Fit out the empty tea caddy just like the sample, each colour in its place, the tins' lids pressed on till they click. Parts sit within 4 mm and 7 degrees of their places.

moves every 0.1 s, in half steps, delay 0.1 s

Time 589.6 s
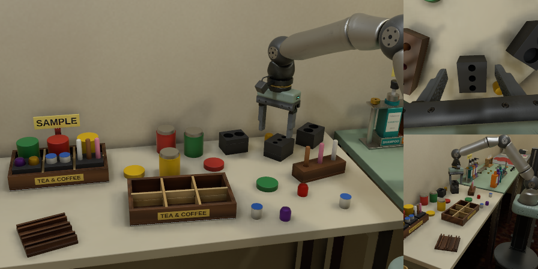C526 R555670603499600496421501561076e606582537

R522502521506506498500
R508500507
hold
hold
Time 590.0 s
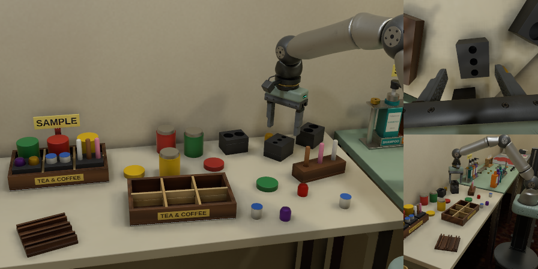C526 R559670608500600500423500564076e607582537

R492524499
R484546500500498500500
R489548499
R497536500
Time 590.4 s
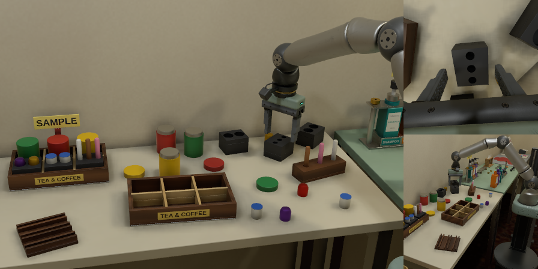C526 R557677608500600500422500563076e606584538

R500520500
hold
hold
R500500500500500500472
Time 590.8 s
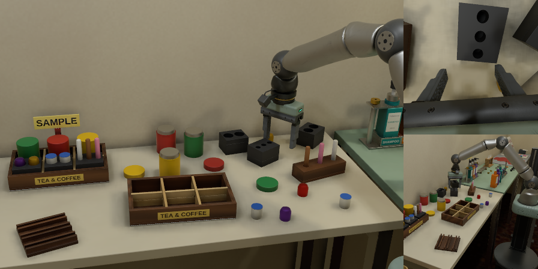C526 R557680607500600500422500563076e605586540

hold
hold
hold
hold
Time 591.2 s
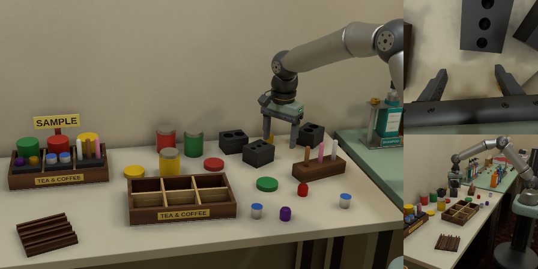C526 R557681607500600500422500563076e605586540

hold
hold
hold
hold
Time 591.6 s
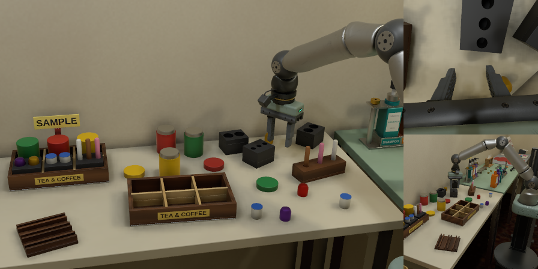C526 R557681607500600500422500563048e605586540

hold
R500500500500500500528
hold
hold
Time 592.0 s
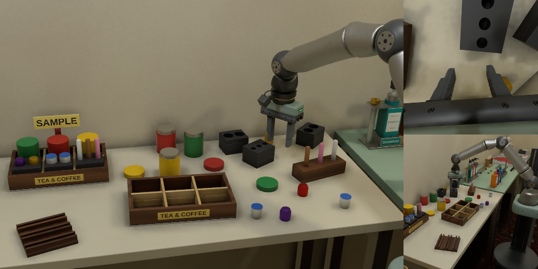C526 R557681607500600500422500563065e605586540

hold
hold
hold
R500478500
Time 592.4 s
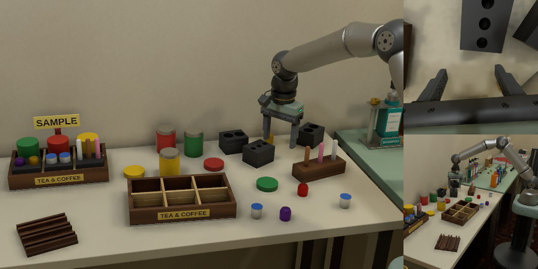C526 R557681607500600500422500563076e605586540

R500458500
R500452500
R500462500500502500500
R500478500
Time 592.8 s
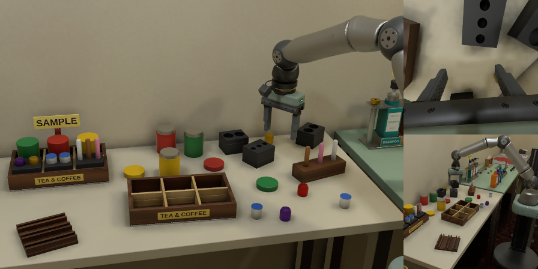C526 R557672607500600500422500563076e606583538

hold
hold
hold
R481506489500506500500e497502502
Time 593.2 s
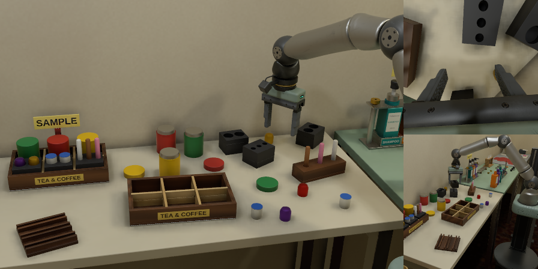C526 R557671607500600500423500564076e606583537

R461514477500512500500
R443520464500516500500
R438522457500520500500
R449522464500518500500
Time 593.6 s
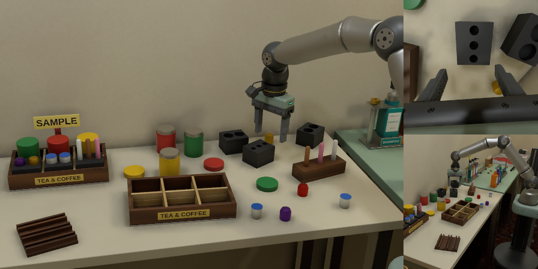C526 R548674601500600500429500571076e603583536

R467522478500512500500
R485524491
R495526497
R500518500
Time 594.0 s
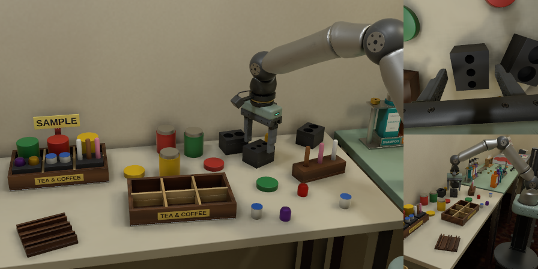C526 R542679597500600500435500576076e598584535

hold
hold
R500498500500500500472
hold
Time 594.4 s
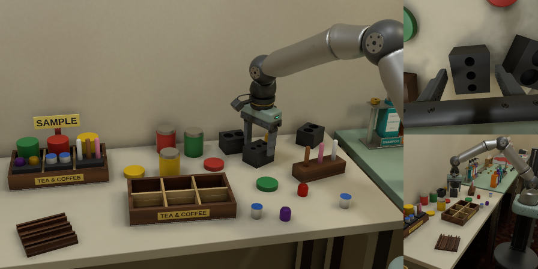C526 R542681597500600500435500576076e597585536

hold
hold
hold
hold
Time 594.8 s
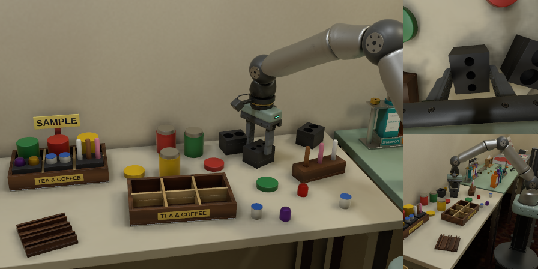C526 R542680597500600500435500576057e597585536

R500476500500504500500
R499450498500510500500
R493430485500514500500
R484428470500518500500
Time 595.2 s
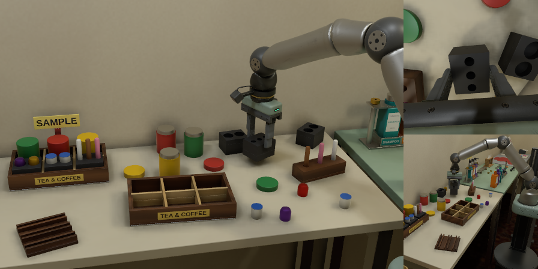C526 R541673597500600500439500579057e598583534

R471446444500520500500
R460472424500522500500
R457490414500520500500
R455498411500518500500
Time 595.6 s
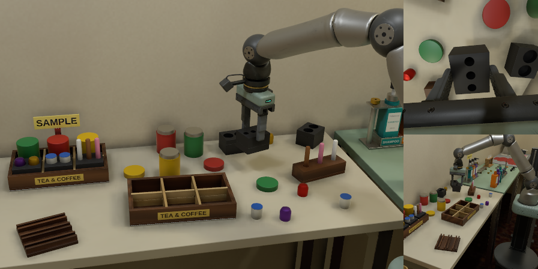C526 R534663583500600501452500588057e597577525

R455500411498518501500
R455500411498518501500
R456500412500518500500
R455500411499518498500
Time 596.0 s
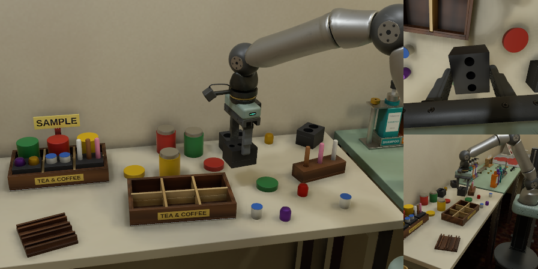C526 R524663564500600500465499594057e594572516

R455498411500518500500
R453498412500518500500
R457500417500516500500
R461502426498514501500
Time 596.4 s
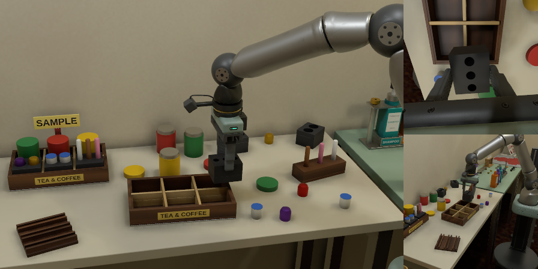C526 R514663544500600501478500598057e590571507

R473512447498510501500
R486524473500506500500
R495520491e493506508
R499510498
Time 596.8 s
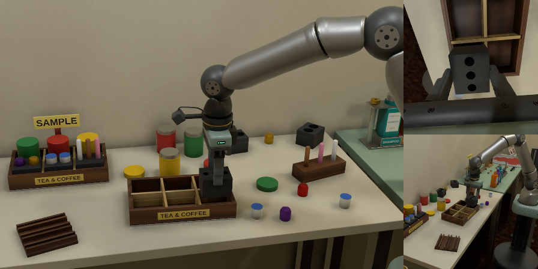C526 R509667534500600500485500599057e586571504

hold
R500500500
hold
hold
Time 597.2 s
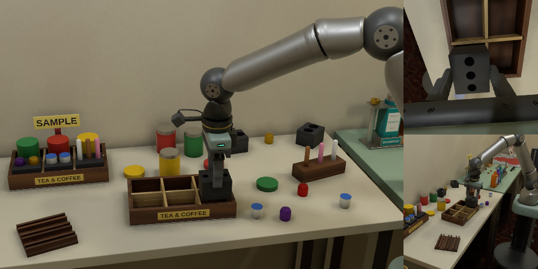C526 R509668534500600500485500599057e586571505

R500500500
R500502500
R500506500
R500510500
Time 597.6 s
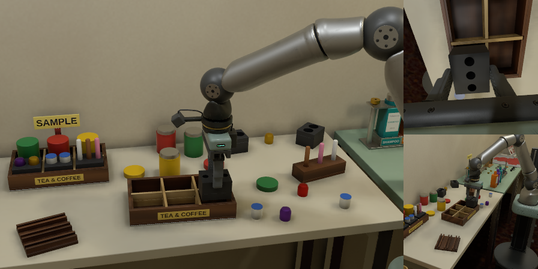C526 R509668534500600500485500599057e586571505

R500510500
R500510500
R500510500
R500510500
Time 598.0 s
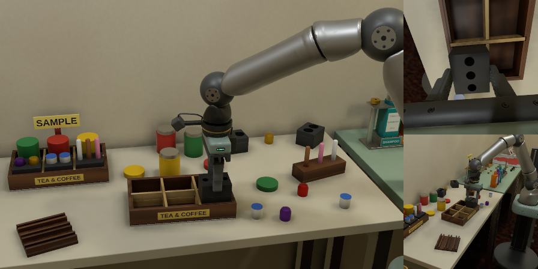C526 R509670534500600500485500599057e586572505

R500512500
R500512500
R500510500
R500510500
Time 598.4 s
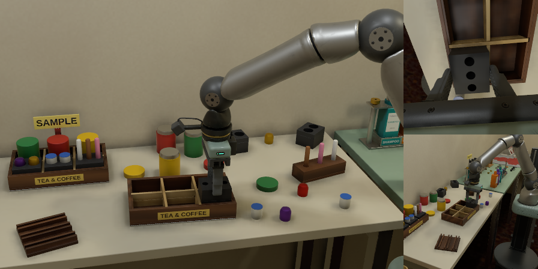C526 R509673534500600500485500599057e585573506

R500510500
R500510500
R500510500
R500510500
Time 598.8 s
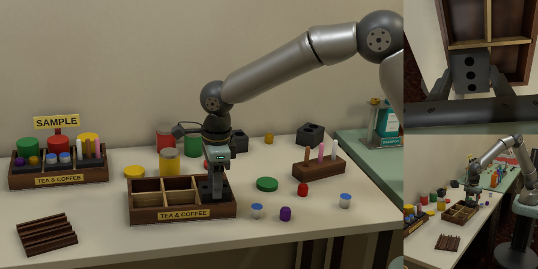C526 R509676534500600500485500599057e584573506

R500510500
R500510500
R500512500
hold
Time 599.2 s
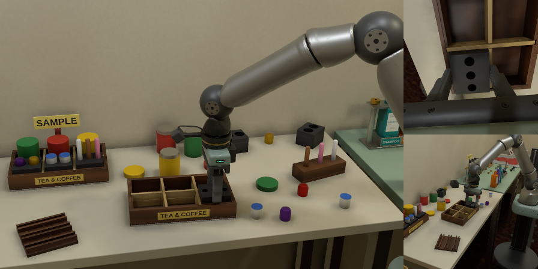C526 R509678534500600500485500599057e583574507

hold
R500502500500500500510
R500502500500500500509
hold
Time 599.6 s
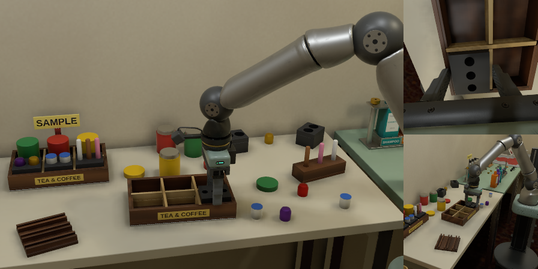C526 R509679534500600500485500599067e583574507

hold
hold
hold
R501476502500510500500
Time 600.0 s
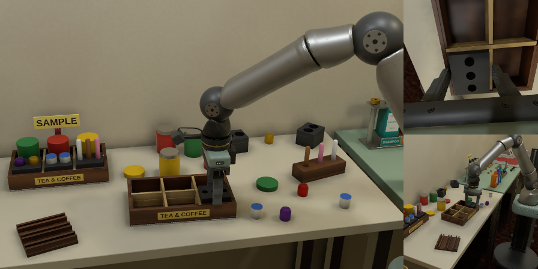C526 R509679534500600500485500599066e583574507

R501452504500522500500
R503444513500530500500
R505452529500534500522
R509468547500536500500
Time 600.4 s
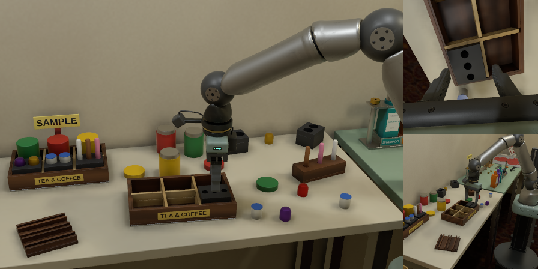C526 R510669536500600500503500600068e585572505

R512482560500536500500
R515498573500534500500
R516506582500534500500
R516508584500536500500
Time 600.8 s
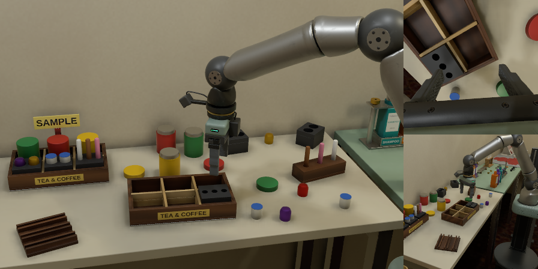C526 R512666551500600500529500596088e585573508

R516508582500536500500
R516508582500536500500
R516508584500534500500
R518508583500534500500
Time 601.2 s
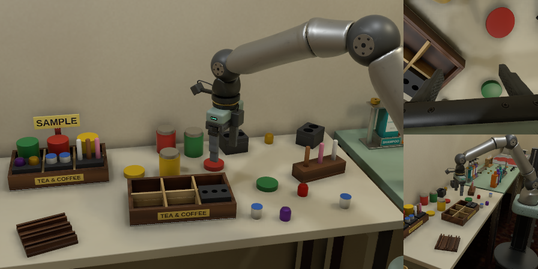C526 R516668569500600500555500584088e583578515

R516508582500536500500
R516508582500536500500
R518508583500534500500
R515508583501534502500
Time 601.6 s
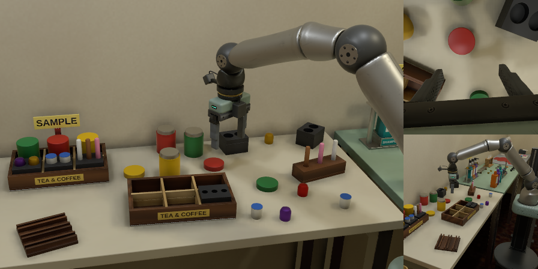C526 R520670587500600499575500566088e580585524

R515508583503536500500e495546548
R516508582500536500500
R518508580500534500500
R514506568500526500500
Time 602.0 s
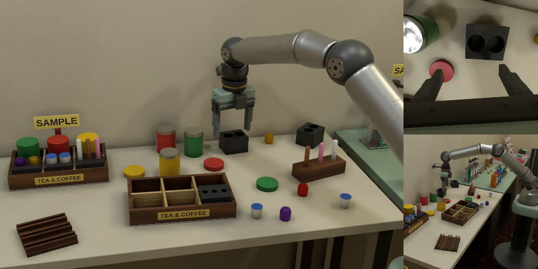C526 R524671606500600499590500543088e578596534

R509504549500516500500
R506504526502508499500
hold
R500500500501500502500
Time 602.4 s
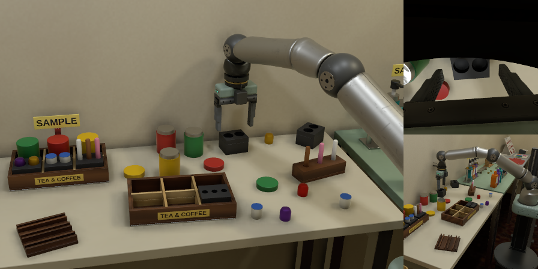C526 R525672615501600500594500533088e577605541

hold
hold
R497520500
R498538501
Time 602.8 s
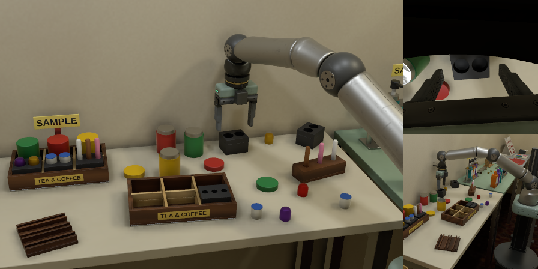C526 R525672615500600500594500533088e577605541

R500540500
R500530500
R500516500
hold
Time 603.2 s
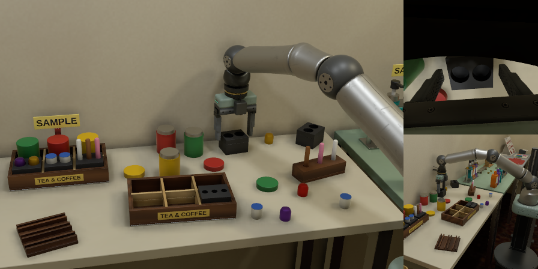C526 R525680615500600500594500533088e577607542

R500498500500502500500
R500500500500502500472
hold
hold
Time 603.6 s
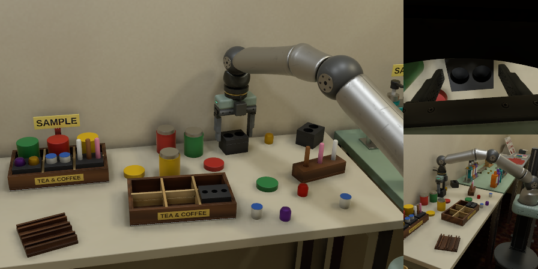C526 R525681615500600500595500532072e577607542

hold
hold
hold
R500472500
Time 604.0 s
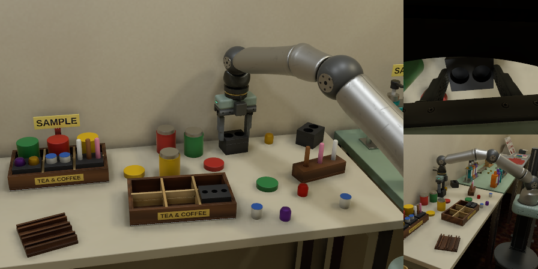C526 R525681615500600500595500532069e577607542

R500442500500502500500
R499414498
R495404494500504500500
R482412471500506500500
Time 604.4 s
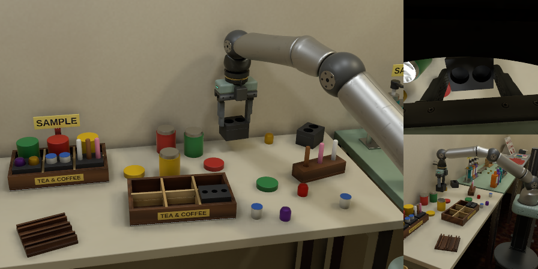C526 R525666615500600500595500531069e577605541

R466434445
R452464423499504498500
R446488413500504500500
R442498408500504500500
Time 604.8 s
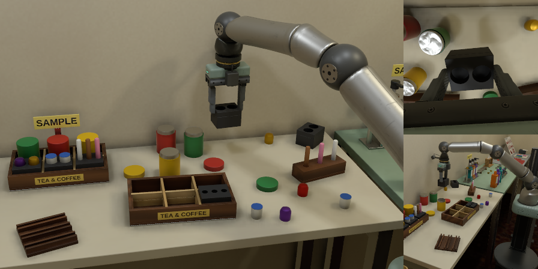C526 R517654602500600500596500527069e575598534

R442498408500504500500
R442500408500504500500
R442500408500504500500
R443500410498504501500
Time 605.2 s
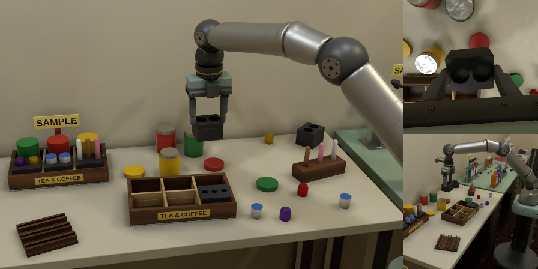C526 R504654581500600501597500524069e572591522

R443500410498504501500
R442498408500504500500
R442500408500504500500
R443500410500504500500
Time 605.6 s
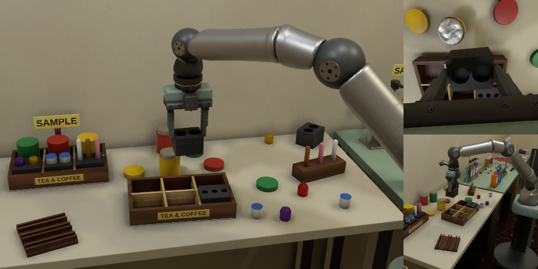C526 R491654561500600500598500521069e567588512

R443500410500504500500
R442500408500504500500
R443504410498504501500
R449522420498504501500
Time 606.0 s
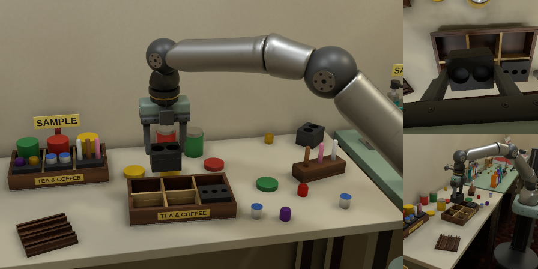C526 R478655540500600500598500518069e561590503

R459546436500504500500
R473556460500504500500
R489552483
R499534498
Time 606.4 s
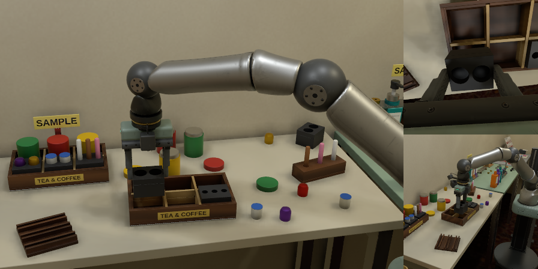C526 R470665528500600500599500515069e555594497

R502514499
hold
hold
hold
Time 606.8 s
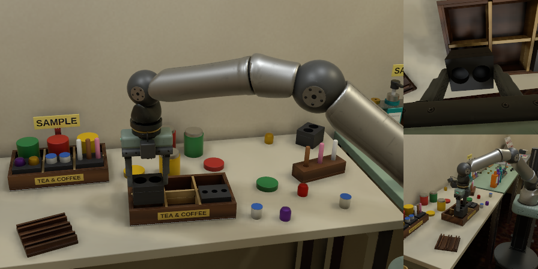C526 R471668528500600500599500515069e555595497

R501502502
R500504503
R500506503
R500510500
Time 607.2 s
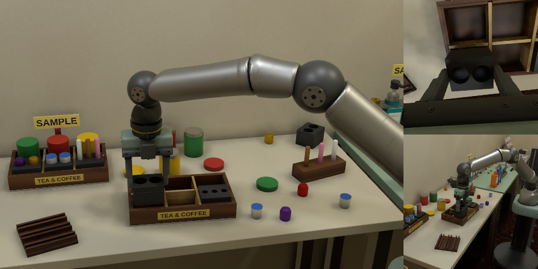C526 R471668528500600500599500515069e555595497

R502512499
R500510500
R500510500
R500510500
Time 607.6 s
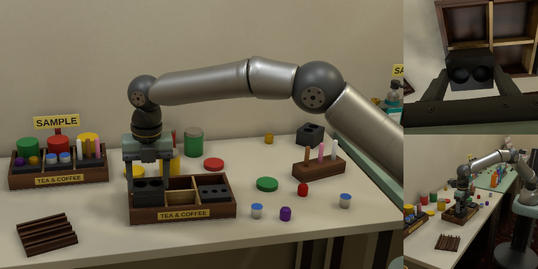C526 R471671528500600500599500515069e554595497

R500510500
R500510500
R500512500
R500510500
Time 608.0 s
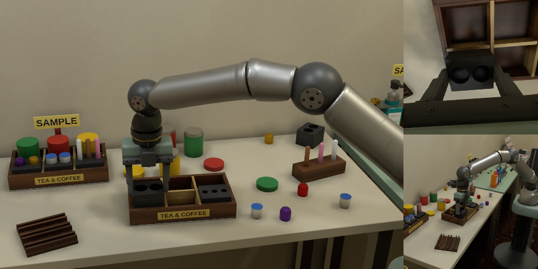C526 R471673528500600500599500515069e554596497

R500510500
R500510500
R500510500
R500510500
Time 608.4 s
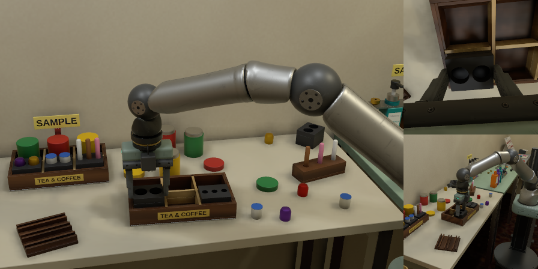C526 R471676528500600500599500515069e553597497

R500510500e499502508
R500510500
R500508500
hold
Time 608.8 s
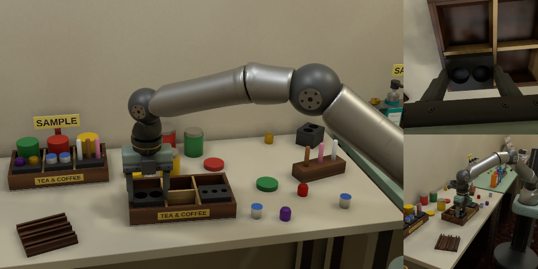C526 R471678528500600500599500515069e553597499

R500502500
hold
hold
R500502500500500500510
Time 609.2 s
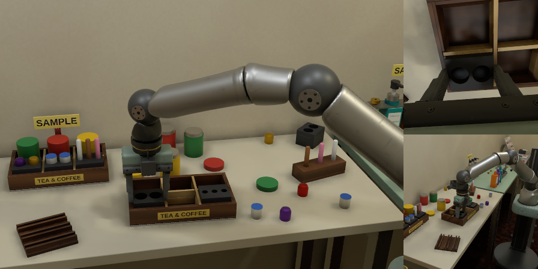C526 R471679528500600500599500515069e553597499

R500502500500500500509
hold
hold
hold
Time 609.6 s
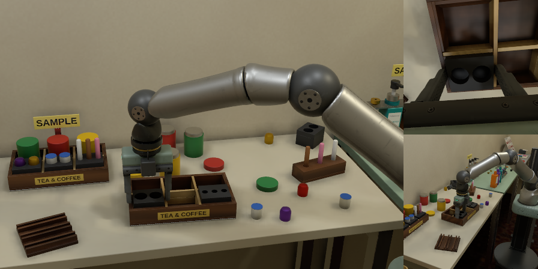C526 R471679528500600500599500515078e553597499

hold
R502470503500506500500
R508442507502510499500
R527430524504514499500
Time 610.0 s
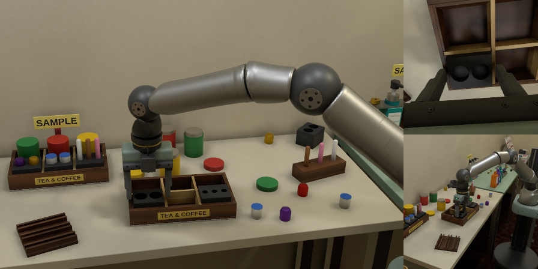C526 R471674529500600500599500512078e554597498

R551436544504518499497
R570454562502518499500
R579476570502516499500
R581486573503516498500
